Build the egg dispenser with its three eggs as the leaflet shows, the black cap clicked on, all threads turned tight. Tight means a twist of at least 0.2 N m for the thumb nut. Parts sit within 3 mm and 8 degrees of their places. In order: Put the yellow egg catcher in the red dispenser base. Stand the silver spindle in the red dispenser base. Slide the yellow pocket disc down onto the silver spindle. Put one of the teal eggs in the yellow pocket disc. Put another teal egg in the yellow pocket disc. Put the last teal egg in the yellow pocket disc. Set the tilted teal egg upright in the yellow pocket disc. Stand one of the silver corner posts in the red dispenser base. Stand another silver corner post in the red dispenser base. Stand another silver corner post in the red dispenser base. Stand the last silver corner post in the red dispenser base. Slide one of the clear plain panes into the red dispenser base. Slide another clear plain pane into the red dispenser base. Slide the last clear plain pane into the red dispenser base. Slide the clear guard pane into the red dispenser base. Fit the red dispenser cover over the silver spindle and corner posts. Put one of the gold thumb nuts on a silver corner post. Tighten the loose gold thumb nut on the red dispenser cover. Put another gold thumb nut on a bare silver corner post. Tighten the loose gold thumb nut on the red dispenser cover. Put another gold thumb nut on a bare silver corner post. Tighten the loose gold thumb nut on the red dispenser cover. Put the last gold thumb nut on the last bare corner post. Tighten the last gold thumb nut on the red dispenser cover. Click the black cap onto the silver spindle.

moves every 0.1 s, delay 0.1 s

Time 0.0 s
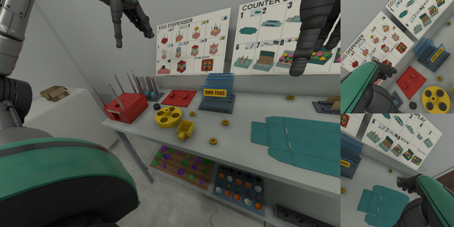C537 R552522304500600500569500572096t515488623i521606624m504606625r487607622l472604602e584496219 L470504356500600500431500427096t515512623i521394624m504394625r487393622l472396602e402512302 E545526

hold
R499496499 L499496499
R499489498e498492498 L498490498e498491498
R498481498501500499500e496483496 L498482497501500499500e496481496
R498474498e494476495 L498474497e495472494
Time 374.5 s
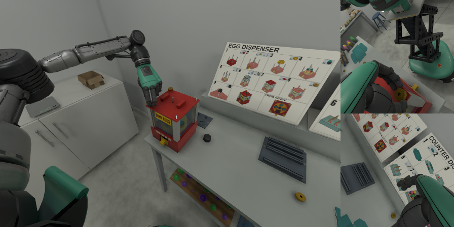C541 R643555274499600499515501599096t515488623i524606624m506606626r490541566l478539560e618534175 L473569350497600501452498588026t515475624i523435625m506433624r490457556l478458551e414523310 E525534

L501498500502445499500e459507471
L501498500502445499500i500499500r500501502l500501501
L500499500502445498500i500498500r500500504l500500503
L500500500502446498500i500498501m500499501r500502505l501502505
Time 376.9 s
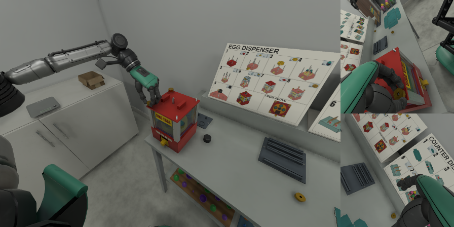C541 R643555274499600499515501599096t515488623i524606624m506606626r490541566l478539560e619535175 L473569350498600502414498551017t516470624i524439625m506436625r490459557l479460552e401526301 E525534

L501499500499554501500t499488497i499504499m500506498r499499499l500499499e543492526
L502499499498554501500t499495499i500502500m500502500r499500500
L502499499498553502500t500501500i500499500m500499500r500500501l500500501
L502499499499537502500m500498500r501501501l500501501
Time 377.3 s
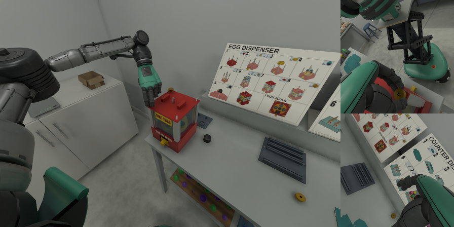C541 R643555274499600499515501599096t515488623i524606624m506606626r490541566l478539560e619535175 L473569350499600502467498594018t517471624i524439625m507436625r490458556l478459551e417523311 E525534

L502499499500516501500t499501500i500498500m500497500
L500499499500504501500t498501500i500498500m500497500
Li500498500
L500500499500498501500t499500499
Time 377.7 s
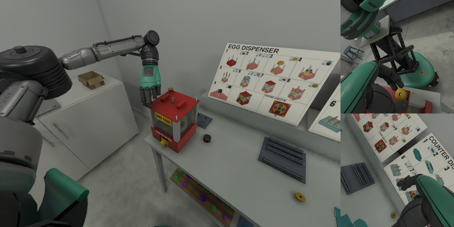C541 R643555274499600499515501599096t515488623i524606624m506606626r490541566l478539560e619535175 L473569350499600501500499600025t517475625i524437625m507433625r491459558l478460552e424523314 E525534

L501500499501482500500e489499496
L500500500501461500500
L499500500501449499500t500498499e464502484
L499499499501446499500
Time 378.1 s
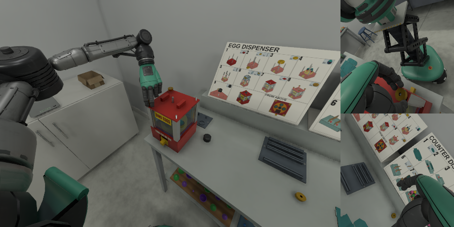C541 R643555274499600499515502599096t515488623i524606624m506606626r490541566l478539560e618535175 L473568350497600501464498593026t516475624i524436625m507433625r491459558l478460552e419522312 E525534

L499499499502445499500t500499500
L500499499502445499500
L500499500502445498500
L500499500502446498500
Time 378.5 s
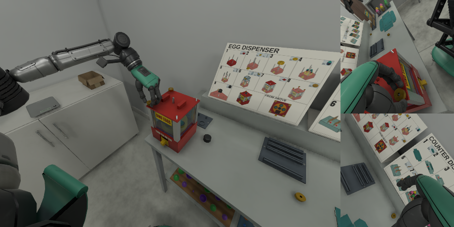C541 R643555274499600499515501599096t515488623i524606624m506606626r490541566l478539560e619535175 L473569350497600501408496540025t516474624i524436625m507433625r491459558l478460552e402525302 E525534

L500499500502446498500i500498500r500500501l501500501
L501499500502446498500r500501503l500500503
L501498500502446498500t499500500i500498500r499501506l500501503
L501498500502447499500i499501500m500501500r499500507l500501506
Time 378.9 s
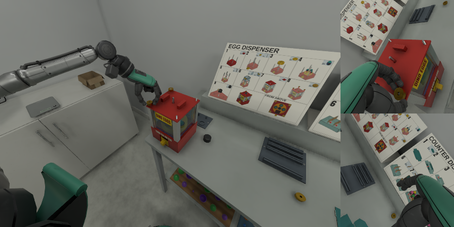C541 R643555274499600499515501599096t515488623i524606624m506606626r490541566l478539560e619535175 L474569350497600501407498463025t516474624i524434625m507433625r491460560l478460554e390530290 E525534

L501499500502447499500t499496500i499504500m500505500l501501505
L501499501502447499500
Re500501500 L500499501502446499500i500504500m500501500r500500501e512487516
L500499500502447500500t501500500i501500500m500502499
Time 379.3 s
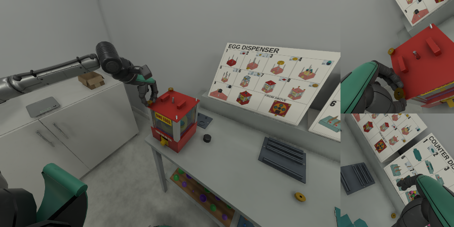C541 R643555274499600499515501599096t515488623i524606624m506606626r490541566l478539560e619535175 L474569350498600500459500409021t515472624i523437625m507435626r490460566l479461559e389531288 E525534

L500498500502477501500t501495499i500502499m500504498r500500499l500500499
L500500500500519501500t501489497i499505498m499508497r500500497l500500497
L498500499499545501500t501488497i499506498l501500497
L498499499499553500500t500489497i499504499r500500497
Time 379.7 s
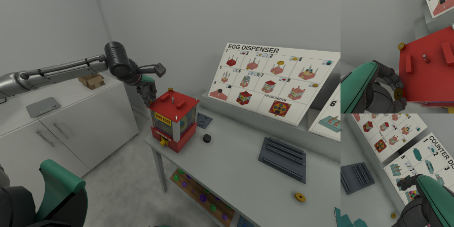C541 R643556274499600499515502599096t515488623i524606624m506606626r490541566l478539560e618535175 L474569350498600500469500405018t516470624i524439625m506435625r490460564l479461558e391528291 E525534

L499500500499554500500t498489497i499505499m500507498r500500497l501499497
L499500501499553500500m500508497
L499500501499553500500r500500497l500500498
Re500501500 L499500501499553500500r500500497l500500498e514490518
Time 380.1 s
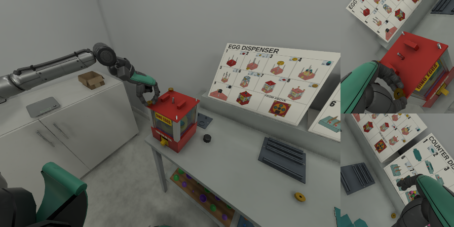C541 R643555274499600499515501599096t515488623i524606624m506606626r490541566l478539560e619535175 L474569350497600501411498454017t517469624i524439625m506436625r490460561l479460554e388531287 E525534

L499500501499554500500
L500500501498555500500
Re500501500 L500500501498555500500t497489497i499504499m500506498r500499498l500499498e534487532
L501500500498555500500
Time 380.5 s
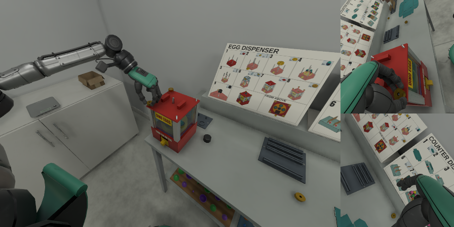C541 R643555274499600499515501599096t515488623i524606624m506606626r490541566l478539560e619535175 L473569350498600501405497530017t517470624i523439625m506436625r490460558l479460553e396527297 E525534

L501500500499555501500t496488496
L501500500498555501500t496489496i500503499r500499499l500499500e543491527
Re500498500 L502500500498555501500t498494498i500501499m500502499
L502499500499554501500t501500500i500499500m500499500r500500501l500501500
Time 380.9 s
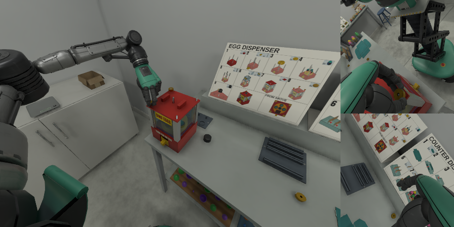C541 R643555274499600499515501599096t515488623i524606624m506606626r490541566l478539560e619535175 L473569350499600501454498589017t516471624i523440625m506437625r490459557l478459551e412523308 E525534

L502499499499527501500t501500500r500501501l500501500
L502500499500485501500t499501500i500498500m500498500
L501500499501457500500t498501500i500498500m500497500
L500500499501448499500i500498500
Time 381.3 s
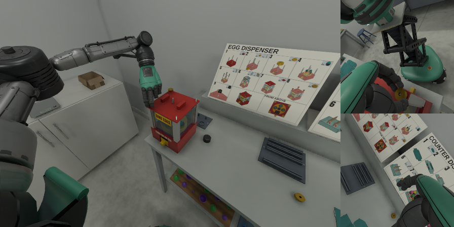C541 R643556274499600499515502599096t515488623i524606624m506606626r490541566l478539560e618536175 L473569350498600502467498594022t518473624i524437625m506435625r491459557l478460551e419522312 E525534

Re500501500 L500499499501446499500e459505476
L500499499501445499500
L500499499502446499500
L500499500502446499500
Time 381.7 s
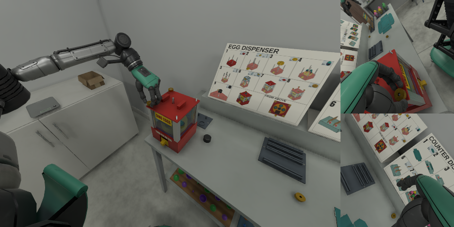C541 R643556274499600499515501599096t515488623i524606624m506606626r490541566l478539560e619536175 L474569350497600501415497552025t517474624i524436625m506433625r491460557l478460551e403525303 E525534

L500499500502446499500
L500499500502446498500i500498500r500500502l501501503
L501499500502447498500t499500500i500497500
L501498500502448499500r499499505
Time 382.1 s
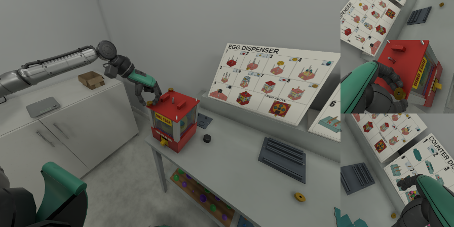C541 R643556274499600499515501599096t515488623i524606624m506606626r490541566l478539560e619536175 L473569350498600500406498466025t517474624i524435625m506433625r491460559l479460553e391530290 E525534

L501498500502448500500t498495500i500503500m501504500r500500507l500500506
L501499501502447500500t499495500
Re500501500 L500500501502446500500t499495500m500501500l500500504e511489514
L500499501502446500500t500499499i500499500
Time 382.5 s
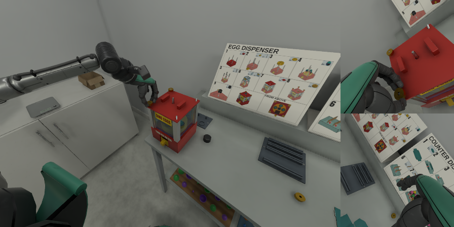C541 R643556274499600499515501599096t515488623i524606624m506606626r490541566l478539560e619536175 L474569350498600500447499415021t515471625i524436625m507434626r490460565l479461558e389531288 E525534

L500498501503457500500t501494498i500501499m499504498r500500499l500500499
L500499500502478501500t502489497i499504499m500507498r500500497l501500497
Lt502486496i499506498m500507497
Li499505499m500507498r499500497l501499497
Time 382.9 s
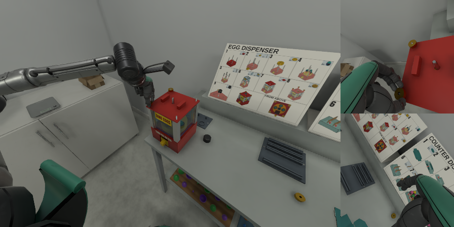C541 R643556274499600499515501599096t515488623i524606624m506606626r490541566l478539560e619536175 L474569350499600502503502400019t514470624i524437625m506435625r491460564l479461557e394526295 E525534

Lt502489497i499504499m500506498r499500497
L500500500499512501500t502492498i500503500m500505499l500500498
L500500500499533501500r500500497l500500498
L499500500499548500500l500500498
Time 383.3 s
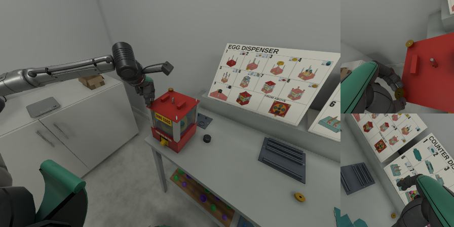C541 R643556274499600499515501599096t515488623i524606624m506606626r490541566l478539560e619536175 L474569351498600501497501400019t515470624i523437625m506435625r490460561l479460555e394526294 E525534

L499500499499553500500t501490498i499503499r500499497l500499498
L500500500499553500500t500489497i499504498m500505498l500499498
L501501500499553500500t500488496i499505498m500506497r500499498l500499498
L500501500499552500500t500487496r500499498
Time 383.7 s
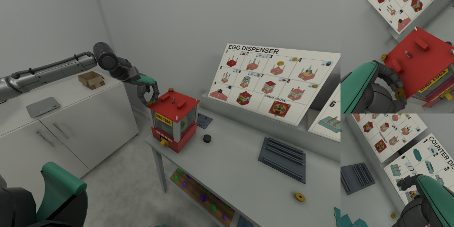C541 R643556274499600499515501599096t515488623i524606624m506606626r490541566l478539560e619536175 L474569350498600501424499435018t516470624i524437625m506436625r490459558l478459552e388531287 E525534

L500501500499553501500l500499499
Re501500500 L501500499498554501500r500499499e521488524
L501500499498555500500m500505499r500498499
L501500499498555500500
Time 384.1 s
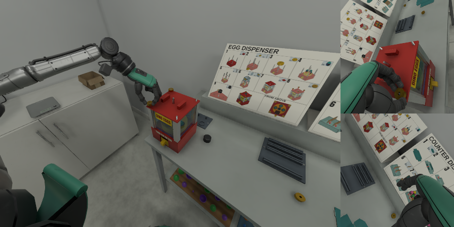C541 R643556274499600499515501599096t515488623i524606624m506606626r490541566l478539560e619536175 L473569350498600501400498506018t516470624i524437624m506436624r490458556l478458551e393529293 E525534

L501501499498555501500e537491531
L501500498499555502500
L501500498499555502500e543490527
L501501498498555502500t499492498i500502499m500502499
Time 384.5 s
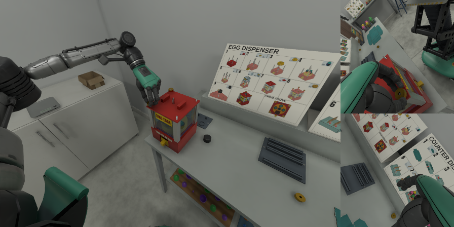C541 R643556274499600499515501599096t515488623i524606624m506606626r490541566l478539560e619536175 L473569351499600502428498569018t516470624i524437624m506436625r490457556l478458551e407525306 E525534

L501500498498555502500t500499500i500499500m500499500
L501500498499535502500t499500500
L500500498500493502500t499500499i500498500m500497500e496499498
L499500499501460501500t499500499i500498500
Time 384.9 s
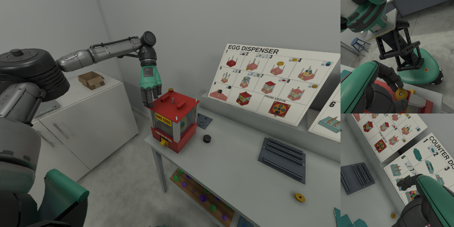C541 R643556274499600499515502599096t515488623i524606624m506606626r490541566l478539560e619536175 L474569350499600501486499599022t517473625i524437624m506436625r490457556l478458551e421524313 E525534

L498499499501448500500m500498500e462501482
L498499499501446500500
L499499498501445500500t501498500
L500499499501445500500i500501500
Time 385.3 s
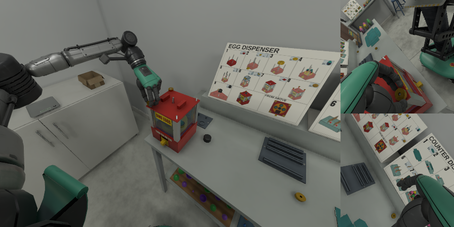C541 R643555274499600499515501599096t515488623i524606624m506606626r490541566l478539560e619536175 L474569350498600501423498564025t516474624i524435624m506434625r490457556l478458551e409524306 E525534

L500499499502445499500
L500499500502445499500
L500499499502446499500t500498500
L501499499502446499500t500499500
